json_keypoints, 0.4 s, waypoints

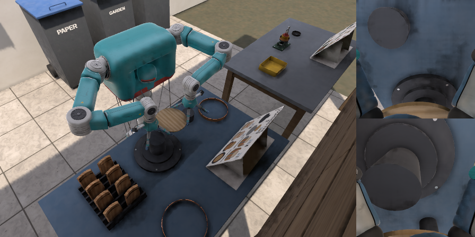R 373 -202 127, 0 0 -100, -64 77 0, 126, tips 0 -103 101, 102 0 102, 0 105 99, -105 0 99. L 393 53 128, 0 1 -100, 76 65 0, 126, tips 0 105 99, 104 0 100, 0 -104 101, -105 0 99. Base. Camera 972 -570 1067, -48 44 -76, 67 74 1
{"right": {"points": [372.4, -201.5, 247.4, 419.5, -257.9, 127.7, 325.6, -145.9, 127.2], "thumb": [0.0, -103.2, 101.0], "index": [102.3, 0.0, 102.1], "middle": [0.0, 104.8, 99.2], "ring": [-104.8, 0.0, 99.2]}, "left": {"points": [392.9, 52.8, 248.3, 448.2, 101.0, 128.5, 337.2, 5.9, 128.1], "thumb": [0.0, 104.6, 99.5], "index": [103.9, 0.0, 100.4], "middle": [0.0, -103.6, 100.8], "ring": [-104.7, 0.0, 99.3]}, "base": [0.0, 0.0, 0.000]}

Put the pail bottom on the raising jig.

{"right": {"points": [391.7, -289.3, 247.5, 439.7, -346.3, 128.3, 345.6, -234.5, 126.6], "thumb": [0.0, -104.7, 98.8], "index": [105.0, 0.0, 98.3], "middle": [0.0, 110.7, 90.3], "ring": [-109.3, 0.0, 93.2]}, "left": {"points": [412.6, -42.3, 250.4, 468.8, 5.0, 130.6, 357.3, -89.5, 130.2], "thumb": [0.0, 104.5, 99.0], "index": [105.2, 0.0, 99.1], "middle": [0.0, -109.5, 92.6], "ring": [-108.3, 0.0, 93.9]}, "base": [0.2, 0.0, 0.001]}
